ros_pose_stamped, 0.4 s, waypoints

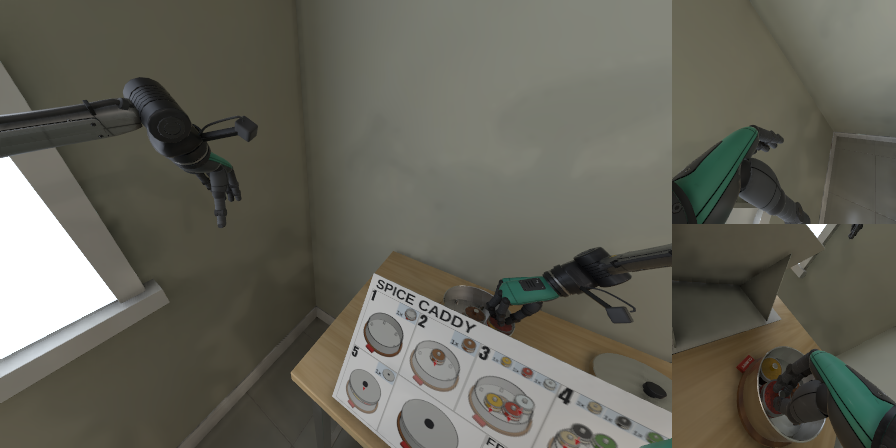R 386 -487 959, 2 2 -100, 38 92 3, 4, tips 14 37 125, 24 54 126, 6 57 126, -10 41 60, -21 40 54. L 554 150 1238, 0 0 -100, -100 0 0, 96, tips 15 12 123, 21 -106 124, 4 -106 125, -13 -107 122, -28 -104 102. Base. Camera 98 -13 1461, 84 -13 -53, -15 -99 0
right_pose: {position: {x: 0.3859, y: -0.4874, z: 0.9588}, orientation: {x: 0.196, y: 0.981, z: 0.012, w: 0.010}}
right_gripper: {position: 0.0040}
right_thumb: {thumb_x: 0.0143, thumb_y: 0.0369, thumb_z: 0.1248}
right_index: {index_x: 0.0239, index_y: 0.0544, index_z: 0.1256}
right_middle: {middle_x: 0.0058, middle_y: 0.0574, middle_z: 0.1256}
right_ring: {ring_x: -0.0095, ring_y: 0.0409, ring_z: 0.0601}
right_little: {little_x: -0.0214, little_y: 0.0400, little_z: 0.0541}
left_pose: {position: {x: 0.5537, y: 0.1500, z: 1.2378}, orientation: {x: 0.707, y: -0.707, z: 0.000, w: 0.000}}
left_gripper: {position: 0.0960}
left_thumb: {thumb_x: 0.0151, thumb_y: 0.0120, thumb_z: 0.1231}
left_index: {index_x: 0.0211, index_y: -0.1057, index_z: 0.1242}
left_middle: {middle_x: 0.0040, middle_y: -0.1062, middle_z: 0.1253}
left_ring: {ring_x: -0.0125, ring_y: -0.1069, ring_z: 0.1215}
left_little: {little_x: -0.0281, little_y: -0.1044, little_z: 0.1022}
base: {forward: 0.0000, left: 0.0000, turn_left: 0.000}

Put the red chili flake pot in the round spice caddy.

right_pose: {position: {x: 0.3854, y: -0.4866, z: 0.9359}, orientation: {x: 0.196, y: 0.980, z: 0.012, w: 0.011}}
right_gripper: {position: 0.0000}
right_thumb: {thumb_x: 0.0139, thumb_y: 0.0432, thumb_z: 0.1229}
right_index: {index_x: 0.0235, index_y: 0.0524, index_z: 0.1251}
right_middle: {middle_x: 0.0057, middle_y: 0.0529, middle_z: 0.1235}
right_ring: {ring_x: -0.0099, ring_y: 0.0400, ring_z: 0.0608}
right_little: {little_x: -0.0212, little_y: 0.0401, little_z: 0.0540}
left_pose: {position: {x: 0.5538, y: 0.1502, z: 1.2373}, orientation: {x: 0.707, y: -0.707, z: 0.000, w: 0.000}}
base: {forward: 0.0002, left: 0.0001, turn_left: 0.001}
